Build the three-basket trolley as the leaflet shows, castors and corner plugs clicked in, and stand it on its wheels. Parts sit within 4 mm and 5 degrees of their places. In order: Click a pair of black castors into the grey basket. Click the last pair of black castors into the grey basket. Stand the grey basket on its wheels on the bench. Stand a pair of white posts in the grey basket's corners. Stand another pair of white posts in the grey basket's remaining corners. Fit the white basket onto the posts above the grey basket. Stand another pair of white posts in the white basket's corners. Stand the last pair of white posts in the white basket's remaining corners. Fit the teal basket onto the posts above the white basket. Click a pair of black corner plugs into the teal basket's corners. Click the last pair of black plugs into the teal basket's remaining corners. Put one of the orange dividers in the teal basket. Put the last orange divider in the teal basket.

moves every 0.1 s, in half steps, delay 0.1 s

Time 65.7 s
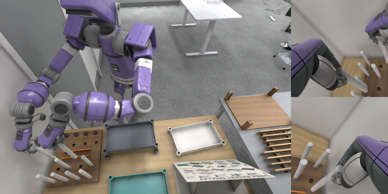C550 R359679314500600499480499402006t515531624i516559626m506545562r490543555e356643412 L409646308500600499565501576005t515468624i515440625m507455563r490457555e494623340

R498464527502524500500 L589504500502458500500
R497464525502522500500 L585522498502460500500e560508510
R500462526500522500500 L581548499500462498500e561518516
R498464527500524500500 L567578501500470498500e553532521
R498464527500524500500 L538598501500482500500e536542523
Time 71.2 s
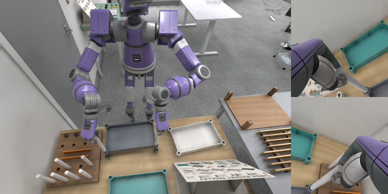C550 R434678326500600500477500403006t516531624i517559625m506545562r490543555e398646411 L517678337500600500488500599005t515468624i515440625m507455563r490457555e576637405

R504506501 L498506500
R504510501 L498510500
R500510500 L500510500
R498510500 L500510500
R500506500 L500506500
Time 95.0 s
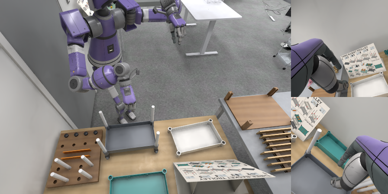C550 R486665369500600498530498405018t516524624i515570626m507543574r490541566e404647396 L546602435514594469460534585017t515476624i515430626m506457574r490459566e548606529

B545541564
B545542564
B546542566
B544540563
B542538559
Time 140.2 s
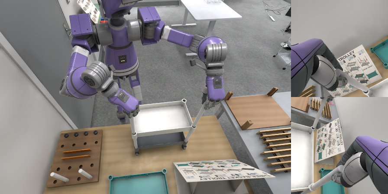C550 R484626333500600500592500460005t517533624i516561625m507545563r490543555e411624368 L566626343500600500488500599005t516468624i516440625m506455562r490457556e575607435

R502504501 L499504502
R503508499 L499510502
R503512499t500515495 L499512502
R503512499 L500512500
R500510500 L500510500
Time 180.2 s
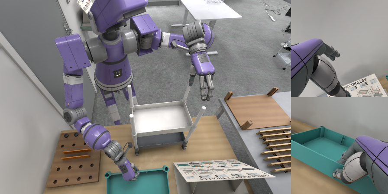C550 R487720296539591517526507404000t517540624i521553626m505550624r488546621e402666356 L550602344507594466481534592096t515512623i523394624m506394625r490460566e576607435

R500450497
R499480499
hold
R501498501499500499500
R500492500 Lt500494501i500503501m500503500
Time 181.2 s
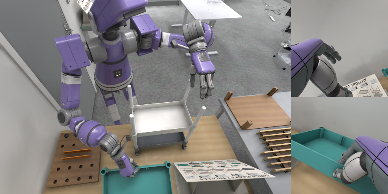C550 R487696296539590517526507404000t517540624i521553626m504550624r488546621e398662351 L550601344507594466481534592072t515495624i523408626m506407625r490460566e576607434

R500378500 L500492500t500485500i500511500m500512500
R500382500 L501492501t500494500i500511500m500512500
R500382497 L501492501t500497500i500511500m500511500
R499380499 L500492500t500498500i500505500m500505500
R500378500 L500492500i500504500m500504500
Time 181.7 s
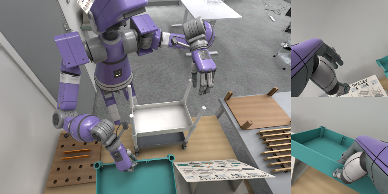C550 R487666296539590517526507404000t517540624i521553627m504550624r488546621e399654342 L550598344507594466481534592042t515482624i523425626m506425625r490460566e576606433

R500382500t501538477i496467482 L500492500t500497500
R501380499 L499492501i500503500
R500380500 L499492501t500493499i500505499m500505499r500500498
R500382500 L500492500t500499500i501500500m501500500r500500501
R500382500e528428460 L500492500m500499500r500500501
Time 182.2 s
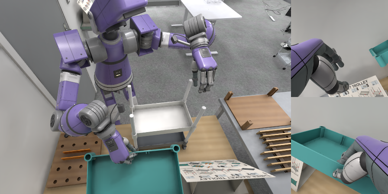C550 R487636296539590517526507404000t517540624i521553626m504550624r488546621e406641332 L550596344507594466481534592032t515477624i523430625m506430625r490460565e576605432

R500378500e512406457 L500490500i500498500
R500382500497498500500e495392461 L500492500
R502384504496498499500e491390468 L499492501
R512392516493488496500e493400478 L499492501
R523406532487478494500e499424489 L501492501
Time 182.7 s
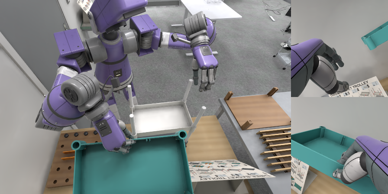C550 R488606297539590517527506404000t517540624i521553626m504550624r488546621e409618322 L550594343507594466481534592035t515479624i523428625m506428625r490460566e576604431

R532436542484470491500t500538477m501496498e507462495 L501490501
R536460549481466491500 L500490500
R535488551483464492500 L500494500
R533492547484466491500 L500492500
R521496530488478492500
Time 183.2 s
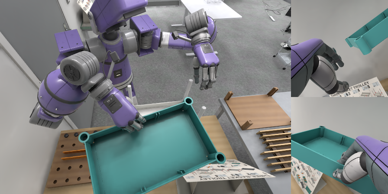C550 R496595308540590516553491415000t517540624i521553626m505550624r488546621e411608320 L550592343507594466480534592035t515479624i523428625m506428625r490460566e576603430

L499498501
hold
hold
R500498500
hold
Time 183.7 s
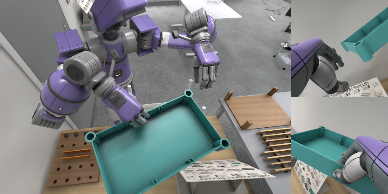C550 R498595310541590516558488419000t517540624i521553626m505550624r488546621e412610320 L550592344507594466481534592035t515479624i523428625m506428625r490460566e576603430

R500498503
L501498501
hold
hold
hold
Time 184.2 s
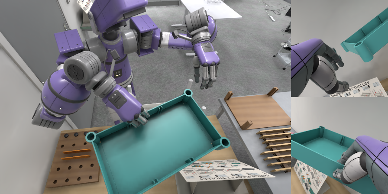C550 R498595311541590516558488419000t517540624i521553626m505550624r488546621e412610320 L550592344507594466481534592035t515479624i523428625m506428625r490460566e576603430

Rt499538477i496467481m499497498 B499501499
B498503497
B496506494
B494510490
B492514486
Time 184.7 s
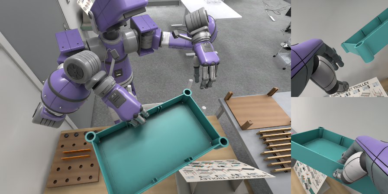C550 R498595312542590516557488418000t516540624i521553626m504551624r488546622e412610322 L550592344507594466482534592035t515479624i523428625m506428625r490460566e576603430

B490518483
B488521480
B486524477
R500498503 B485526474
B484529471
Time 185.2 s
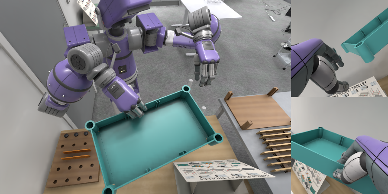C550 R496595319543590513551488415000t516540624i521553626m504551624r488546621e411610334 L551592347504594466488534593035t515479624i523428625m506428625r490460566e582603431

B482532469
B481534466
B480535465
B479538462
B478540462
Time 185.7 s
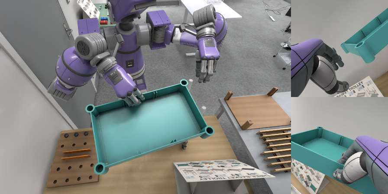C550 R494595330544590508540488409000t516540624i521553626m504551624r488547622e411610354 L552591352500594466499534594035t515479624i523428625m506428625r490460566e593603431

B477541460
Rt498538478i496466481m501497499r501495497 B477542459
B476543458
B477542459
B476542458
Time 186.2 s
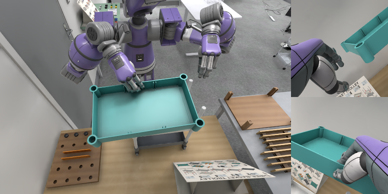C550 R494595345544590501527488404000t516540624i521553626m504551624r488546621e416610380 L554591358495594466513534593035t515479624i523428625m506428625r490460566e606603431

B476543458
B477542459
B478541460
B478539462
B479537464
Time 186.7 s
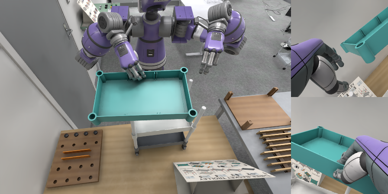C550 R496595359544590495513488402000t516540624i521553626m505551624r488547621e423610406 L558591364490594467526534590035t515479624i523428625m506428625r490460566e619603428

B480536465
B481534466
B482531469
B484528472
B486525476
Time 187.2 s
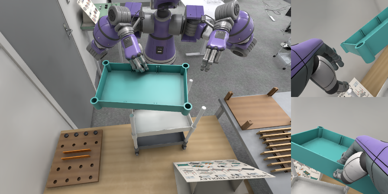C550 R499595371543590489501488401000t516540624i521553626m505551624r488547621e433610426 L561592368486594468537534587035t515479624i523428625m506428625r490460566e630603424

Rm500498499 B487523478
B489520480
B491516484
B493512488
B494508492
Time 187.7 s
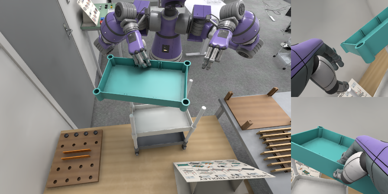C550 R502595377542590486494488401000t516540624i521553626m504551624r488547621e440610438 L563591370484594469543534584035t515479624i523428625m506428625r490460566e636603421

B496505495
hold
hold
hold
hold
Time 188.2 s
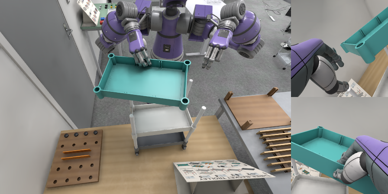C550 R502595378542590486493488401000t516540624i521553626m504551624r488547621e442610441 L563592370484594470544534583035t515479624i523428625m506428625r490460566e638603420

hold
hold
E496497
E477481
E450459
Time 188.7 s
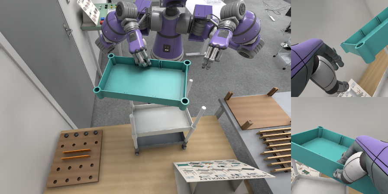C550 R502595378542590486493488401000t516540624i521553626m504551624r488547621e442610441 L563592370484594470544534583035t515479624i523428625m506428625r490460566e637603420

E426440
Ri495466480m500498500r501496498 E422437
E441452
hold
hold
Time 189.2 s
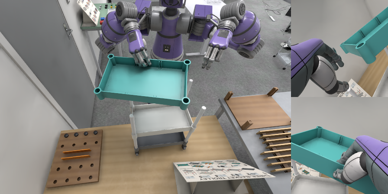C550 R502595378542590486493488401000t516540624i522552626m504551625r488548622e442610441 L563592370484594470544534583035t515479624i523428625m506428625r490460566e638603420

hold
Rt498538478i495467481r501494496
hold
hold
R521526508492490502500
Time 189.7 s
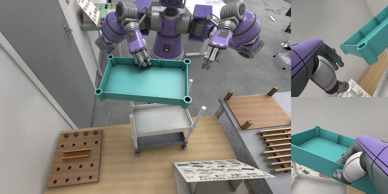C550 R502595378542590486493488401000t515540624i522552626m504551625r487548621e442610441 L563592370484594470544534583035t515479624i523428625m506428625r490460566e638603420

R544554513484480503500
R558572517482476504500i495466480m500497498r501496498
R555566516482476504500 L497500497502498499500
R555568516482476504500 L474502479508488499500
R551564515482476504500 L449506460514478498500
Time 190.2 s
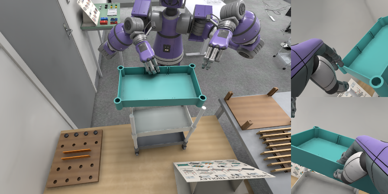C550 R513610381542589483510477403000t515540624i522552626m504551625r487549622e442621443 L563592370484594471543533584035t515479624i523428625m506428625r490460566e637603420

R532540509488484502500 L435508449518474496500
R511514503 L432508446520472496500
R501498502 L437506447520472496500
Rt499537478r502492496 L435508447519470494500
L437508447517470495500
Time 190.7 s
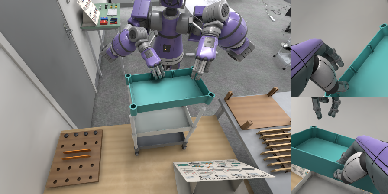C550 R519617383542589482519472406000t515540624i522552626m504552625r487550622e443628445 L547594357493599485522517596035t515479624i523428625m506428625r490460566e616597407

L436508445518472496500
L436508445518472496500
L436508445518472496500
L437508449516472497500
L442508451516474497500
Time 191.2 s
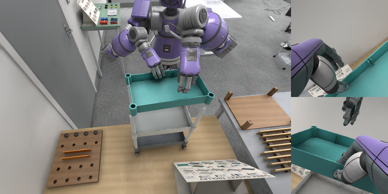C550 R519617383542589482519472406000t515539624i522552626m504552625r487550622e443628445 L531596344498600501498499600035t515479624i523428625m506428625r490460566e589589402

L462504468510482497500
L483502487
L499500496
hold
hold
